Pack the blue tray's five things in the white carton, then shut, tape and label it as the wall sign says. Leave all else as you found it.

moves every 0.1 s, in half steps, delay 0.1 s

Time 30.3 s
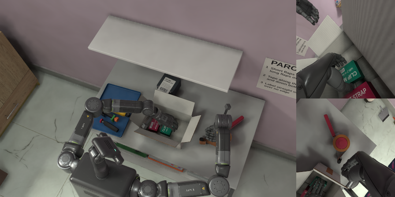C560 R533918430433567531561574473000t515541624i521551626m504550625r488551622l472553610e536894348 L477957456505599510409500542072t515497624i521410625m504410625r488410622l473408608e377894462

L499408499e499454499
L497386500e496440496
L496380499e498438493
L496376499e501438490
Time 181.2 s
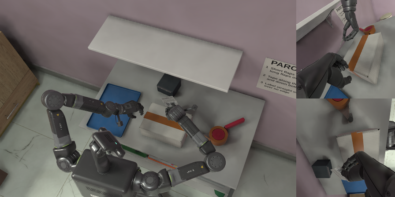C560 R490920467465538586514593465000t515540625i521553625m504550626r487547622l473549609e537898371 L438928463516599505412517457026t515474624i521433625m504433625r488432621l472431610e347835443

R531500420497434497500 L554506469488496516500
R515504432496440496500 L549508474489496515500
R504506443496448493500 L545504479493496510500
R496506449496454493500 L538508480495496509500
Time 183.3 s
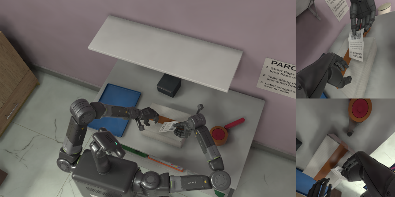C560 R490923441419547536543588481000t515540624i521553625m504550626r487547622l473549609e539898356 L455934453502600497412500452026t515474624i521433625m504433625r488432621l472431610e385829421

R500514511507490490500
R498526511502490483500e499498516
R495532506498496479500
R492536503492498476500
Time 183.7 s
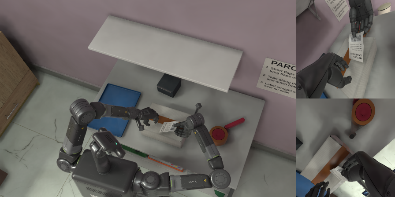C560 R491928443422554532552584484000t515540624i521553625m504550626r487547622l473549609e538898358 L455934453502600497412500452026t515474624i521433625m504433625r488432621l472431610e384829422

R492536500492500476500
R493526502492500482500
R494514500
R496504499498500496500 L499498499
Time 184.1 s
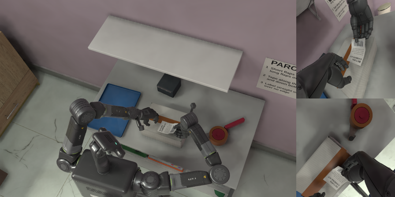C560 R490934443429564529561577481000t515540624i521553625m504550626r487547622l473549609e538899363 L455934454502600497412500452026t515474624i521433625m504433625r488432621l472431610e384829422

hold
hold
hold
L521498492
L539496485
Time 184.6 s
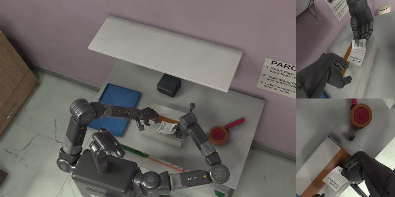C560 R490935443429564529562576481000t515540625i521553625m504550626r487547622l473549609e538899363 L455934453502600497412500452026t515474624i521433625m504433625r488432621l472431610e385829421

L539496485
L520496491
hold
hold
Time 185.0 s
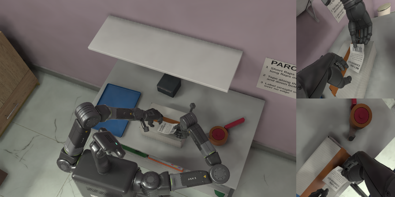C560 R490935443429564530562576481000t515540624i521553625m504550626r487547622l473549609e538899363 L462934451502600497412500452026t515474624i521433625m504433625r488432621l472431610e391830417

hold
L501498496500500497500
L512498493500502494500
L528496491502504489500
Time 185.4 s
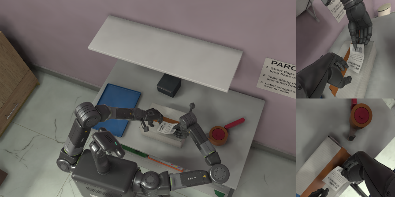C560 R490935443429564529562576481000t515540624i521553625m504550626r487547622l473549609e538899363 L462934451503600497412501452026t515474624i521433625m504433625r488432621l472431610e390830419

L541494489505506486500e489518544
L546490489507504484500e482526560
L542488490507500487500e477532572
R499496499 L532488495507496490500e470542582
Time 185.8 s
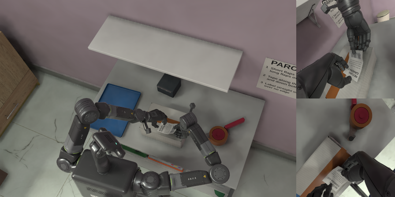C560 R490935443429564529562576481000t515540624i521553625m504550626r487547622l473549609e538899363 L470933449512599499412510454026t515474624i521433625m504433625r488432621l472431610e387834429

L518490498503494497500e466548583
L504494501499494504500e466554580
L490496502498496511500e467554570
L482500499495500514500e469550559
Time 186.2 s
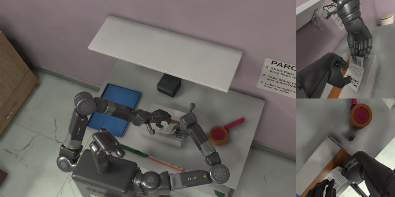C560 R490934443429564529562576481000t515540624i521553625m504550626r487547622l473549609e538899363 L474932449512599501413511451026t515474624i521433625m504433625r488432621l472431610e380844444

L479502496493502516500e475546548
L481500496493502513500e483534533
L486500495e489522520
Rt501506498i499496498m500499499 L491498497497500503500e496508507
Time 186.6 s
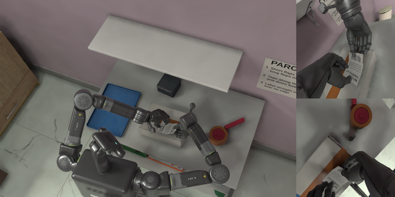C560 R490934443429564529562576481000t515540624i521553625m504550626r487547622l473549609e538899363 L470932449503600497413501451026t515474624i521433625m504433625r488432621l472431610e376850451

hold
hold
hold
L500510497
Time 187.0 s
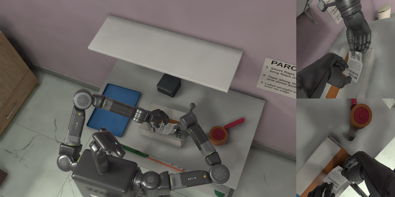C560 R490934443429564529562576481000t516540624i521553625m504551625r487547622l473549609e538899363 L469932449502600496413500451026t515474624i521433625m504433625r488432621l472431610e376851451

L501522496501502499500e506524514
L501528496e508532518
L500522497e502530518
L499520499
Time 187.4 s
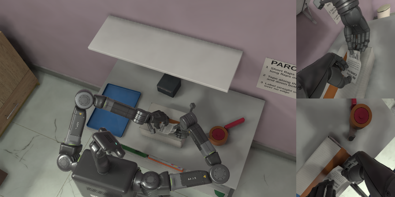C560 R490934443429564529562576481000t516540624i521553625m504551625r487547622l473549609e538899363 L470936448502600496412500452026t515474624i521433625m504433625r488432621l472431610e377855454

L497518497
L497512497
hold
hold
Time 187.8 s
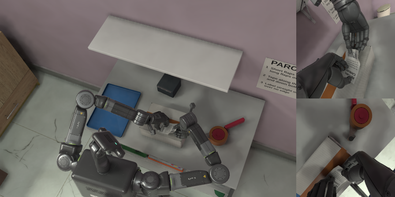C560 R490934443429564529562576481000t516540624i521553625m504552626r487547622l473549609e538899363 L470938448503600497412501452026t516474624i521433625m504433625r488432621l472431610e377857455

Lt499500500
Rt499506498
Rt500503500i500498500m500499500 Lt499499500
Rt501500500i500499500m500499500
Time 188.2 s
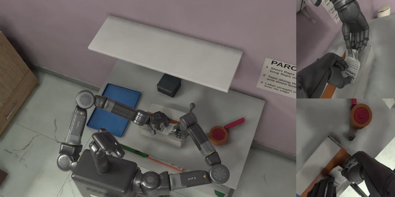C560 R490935443429564529562576481000t515540624i521553625m504552626r487547622l473549609e538899363 L470938448503600496412501452026t515474624i521433625m504433625r488432621l472431610e377857455

Rt500499500i500501500m500501500r500501500l500501500
Rt500498499i500502499m500502499r500502500l500502500
R497496500t500498500i500503500m500503500r500503500l500503500
Rt500497500i500503500m500504500r500504500l500504500
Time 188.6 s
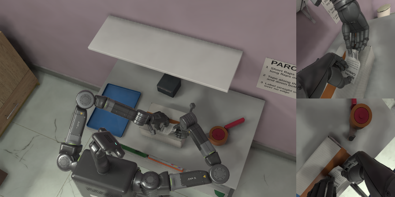C560 R490934443429564529562576481000t515539624i521554625m504553626r487548622l473550609e538899363 L470938448503600496412501452026t515474624i521433625m504433625r488432621l472431610e377857455

Rt500492500i500509500m500509500r500512500l499512500 Li500499500
Rt500491500i500510501m500511500r500516500l499513500
Ri500509501m501513499l500510500
Rm501511498l500508500 Li500499501
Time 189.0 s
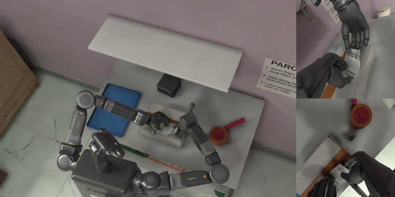C560 R490934443429564529562576481018t515531624i521564625m504563626r487562622l472562609e538899363 L470938448503600496412501452026t515474624i521433625m504433625r488432621l472431610e377857455

Lt499499501
Rl500503500
Ri500499500m500505501
R500498497i500498500m499503502 Lt499500500
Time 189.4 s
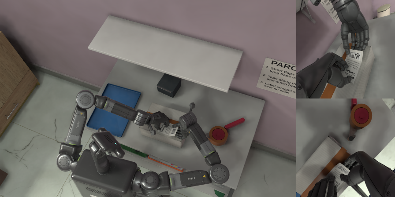C560 R490934443429564530562576481024t515528625i521567626m505568623r487566622l472568609e538899363 L470938448503600496412500452025t515473625i521432626m504433625r488432621l472431610e377857455

Lt499501500i500501499
R499496499m499502502
R499494499m500502502
R497492500m500501502 Lt499501500
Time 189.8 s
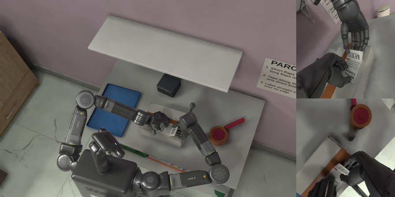C560 R490934443429564529562576481024t515528625i521565626m504569625r487566622l472568609e538899363 L470938448502600496412500452025t515473625i521433625m504433625r488432621l472431610e377857455

R499492499m500499501
R499490499m500496500
R501490499m500496499 Lt499501500
R501492499
